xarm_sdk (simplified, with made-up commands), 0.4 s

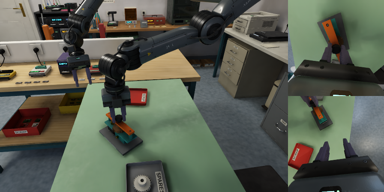R 622 -232 1018, 18 61 -77, 96 -28 0, 46. L 604 25 968, 0 0 -100, -89 45 0, 28. Base. Camera 854 489 1401, -53 -65 -54, -77 63 -1
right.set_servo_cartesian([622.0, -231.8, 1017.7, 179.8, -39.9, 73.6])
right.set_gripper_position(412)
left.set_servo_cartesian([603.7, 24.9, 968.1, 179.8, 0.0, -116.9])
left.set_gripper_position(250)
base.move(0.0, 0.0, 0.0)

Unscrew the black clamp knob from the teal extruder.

right.set_servo_cartesian([621.3, -231.5, 1017.4, 179.9, -39.9, 73.6])
left.set_servo_cartesian([603.7, 24.8, 968.1, 179.8, 0.0, -68.1])
left.set_gripper_position(0)
base.move(0.0, 0.1, 0.0)
